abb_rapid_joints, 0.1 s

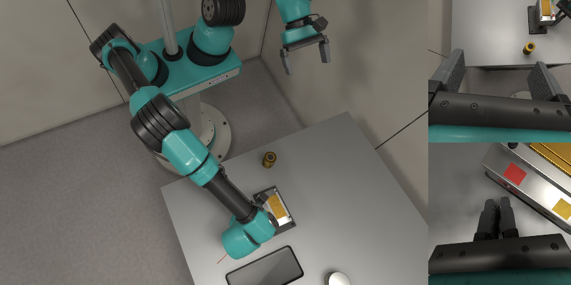R joints -10 66 64 15 70 56, 696 -35 823, -36 49 -80, 77 64 4, 8. L joints -2 -7 130 117 -13 32, 447 247 1139, 77 -5 -63, -20 -96 -17, 94. Camera 791 -212 1783, -36 17 -92, 45 89 -1
T_ROB_R: MoveAbsJ [-10.3,65.7,63.9,15.0,70.4,56.4], vmax, fine, tool0;
T_ROB_R: g_MoveTo 8.3;
T_ROB_L: MoveAbsJ [-1.8,-7.1,129.8,117.5,-12.7,32.2], vmax, fine, tool0;
T_ROB_L: g_MoveTo 94.0;

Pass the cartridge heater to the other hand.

T_ROB_R: MoveAbsJ [-10.3,65.4,63.6,14.9,70.9,56.6], vmax, fine, tool0;
T_ROB_R: g_MoveTo 0.0;
T_ROB_L: MoveAbsJ [-2.3,-6.8,129.6,116.9,-13.0,34.1], vmax, fine, tool0;
